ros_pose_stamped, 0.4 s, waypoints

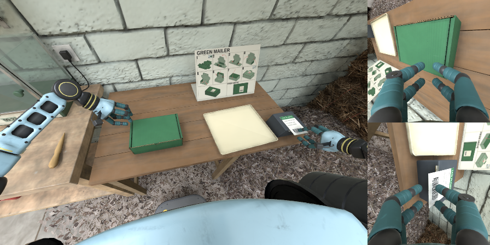R 298 -651 79, 74 -1 -67, 67 -1 74, 24, tips 19 -20 131, 19 20 131, -19 20 131, -19 -20 131. L 512 164 150, 0 -57 -82, 0 82 -57, 14, tips 18 15 131, 19 -15 131, -19 -15 131, -19 15 131. Base. Head -12 54. Camera 123 -16 594, 57 -12 -81, -21 -98 0
right_pose: {position: {x: 0.2978, y: -0.6514, z: 0.0787}, orientation: {x: 0.651, y: 0.641, z: 0.287, w: 0.289}}
right_gripper: {position: 0.0237}
right_thumb: {thumb_x: 0.0188, thumb_y: -0.0198, thumb_z: 0.1309}
right_index: {index_x: 0.0186, index_y: 0.0201, index_z: 0.1311}
right_middle: {middle_x: -0.0186, middle_y: 0.0200, middle_z: 0.1313}
right_ring: {ring_x: -0.0186, ring_y: -0.0201, ring_z: 0.1311}
left_pose: {position: {x: 0.5118, y: 0.1639, z: 0.1503}, orientation: {x: -0.002, y: -0.953, z: 0.301, w: 0.001}}
left_gripper: {position: 0.0136}
left_thumb: {thumb_x: 0.0185, thumb_y: 0.0148, thumb_z: 0.1309}
left_index: {index_x: 0.0186, index_y: -0.0150, index_z: 0.1310}
left_middle: {middle_x: -0.0186, middle_y: -0.0151, middle_z: 0.1310}
left_ring: {ring_x: -0.0186, ring_y: 0.0151, ring_z: 0.1313}
base: {forward: 0.0000, left: 0.0000, turn_left: 0.000}
head: {pan: -0.210, tilt: 0.943}

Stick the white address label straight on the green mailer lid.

right_pose: {position: {x: 0.3076, y: -0.6511, z: 0.0779}, orientation: {x: 0.652, y: 0.639, z: 0.286, w: 0.290}}
right_gripper: {position: 0.0223}
right_thumb: {thumb_x: 0.0188, thumb_y: -0.0173, thumb_z: 0.1309}
right_index: {index_x: 0.0186, index_y: 0.0175, index_z: 0.1311}
right_middle: {middle_x: -0.0186, middle_y: 0.0170, middle_z: 0.1313}
right_ring: {ring_x: -0.0186, ring_y: -0.0176, ring_z: 0.1311}
left_pose: {position: {x: 0.5117, y: 0.1638, z: 0.1503}, orientation: {x: -0.002, y: -0.953, z: 0.302, w: 0.001}}
left_gripper: {position: 0.0129}
left_thumb: {thumb_x: 0.0184, thumb_y: 0.0148, thumb_z: 0.1308}
left_index: {index_x: 0.0186, index_y: -0.0149, index_z: 0.1311}
left_middle: {middle_x: -0.0186, middle_y: -0.0147, middle_z: 0.1314}
left_ring: {ring_x: -0.0186, ring_y: 0.0149, ring_z: 0.1314}
base: {forward: 0.0000, left: -0.0001, turn_left: 0.000}
